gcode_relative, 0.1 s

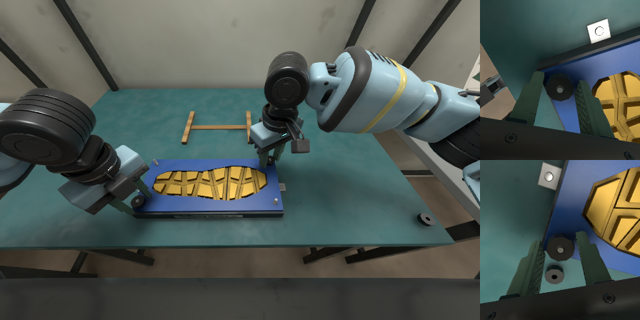R 479 -81 53, -1 -1 -100, -52 86 -1, 36. L 360 229 53, -1 0 -100, 85 -53 0, 36. Base. Head 0 52. Camera 210 0 389, 62 0 -78, 0 -100 0

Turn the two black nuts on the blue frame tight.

T1 G91 G1 X-0.1 Y0.0 Z0.0 A0.2 B-0.2 C9.0 S18.9
T2 G91 G1 X0.0 Y0.0 Z0.0 A0.1 B-0.1 C10.5 S18.9
